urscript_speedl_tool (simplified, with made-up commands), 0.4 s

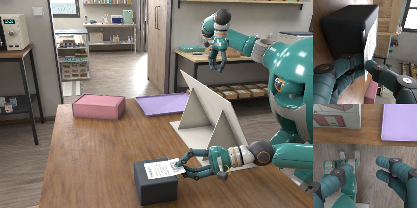R 301 288 1183, 0 100 -1, -37 1 93, 34, tips 0 -26 145, 12 25 147, -12 25 147. L 86 464 635, -95 29 12, -29 -96 4, 0, tips 0 8 145, 12 -6 146, -12 -5 146. Base. Camera 545, 1 38 93, 100 -2 0

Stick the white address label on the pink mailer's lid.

right: speedl(in_tool([0.000, 0.000, 0.000, 0.00, 0.00, 0.00]), a=5)
right: rq_move(186)
right: set_thumb([0.000, 0.000, 0.000])
right: set_index([0.000, 0.000, 0.000])
right: set_middle([0.000, 0.000, 0.000])
left: speedl(in_tool([0.000, 0.064, -0.029, 0.13, -0.01, -0.05]), a=5)
left: rq_move(255)
left: set_thumb([0.000, 0.000, 0.000])
left: set_index([0.000, 0.000, 0.000])
left: set_middle([0.000, 0.000, 0.000])
set_base([0.000, 0.000, 0.000])
